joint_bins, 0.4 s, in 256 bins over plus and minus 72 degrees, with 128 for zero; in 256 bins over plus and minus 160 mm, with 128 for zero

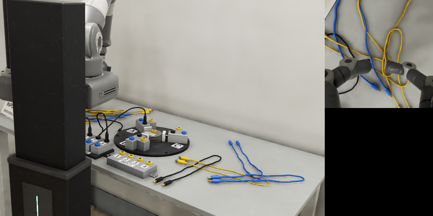R joints -17 54 14 86 -18 44 1, 617 318 119, 0 15 -99, 96 29 4, 23, tips 0 -24 158, 30 123 159, 0 22 160, -30 124 157. Torso joints 878. Base. Camera -954 -729 636, 88 37 -30, 41 -91 6

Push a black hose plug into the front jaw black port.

107 152 112 85 110 156 137 37 128 128 128 128 128 128 128 128 128 128 128 128 128 128 128 128
